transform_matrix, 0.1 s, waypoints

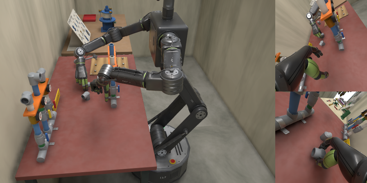R 535 -45 812, 0 1 -100, -13 99 1, 34, tips 15 24 124, 23 73 125, 6 72 125, -10 40 66, -21 39 59. L 398 302 972, -1 -1 -100, -44 90 -1, 64, tips 15 -7 124, 24 -86 125, 7 -86 125, -10 -40 66, -21 -39 60. Base. Camera 331 1327 1702, -9 -82 -57, -100 10 2
right matrix: -0.992 -0.125 0.004 0.535 -0.125 0.992 0.007 -0.045 -0.004 0.007 -1.000 0.812; gripper: 0.034; thumb: 0.015 0.024 0.124; index: 0.023 0.073 0.125; middle: 0.006 0.072 0.125; ring: -0.010 0.040 0.066; little: -0.021 0.039 0.059
left matrix: -0.896 -0.443 -0.011 0.398 -0.443 0.897 -0.011 0.302 0.015 -0.005 -1.000 0.972; gripper: 0.064; thumb: 0.015 -0.007 0.124; index: 0.024 -0.086 0.125; middle: 0.007 -0.086 0.125; ring: -0.010 -0.040 0.066; little: -0.021 -0.039 0.060
base: 0.000 0.000 0.000

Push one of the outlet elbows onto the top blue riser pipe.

right matrix: -0.994 -0.111 0.004 0.535 -0.111 0.994 0.003 -0.045 -0.004 0.003 -1.000 0.813; gripper: 0.033; index: 0.023 0.072 0.125; middle: 0.006 0.071 0.125; ring: -0.010 0.040 0.067; little: -0.021 0.039 0.060
left matrix: -0.896 -0.443 -0.011 0.398 -0.443 0.896 -0.011 0.301 0.015 -0.004 -1.000 0.973; index: 0.023 -0.086 0.125; little: -0.021 -0.039 0.059
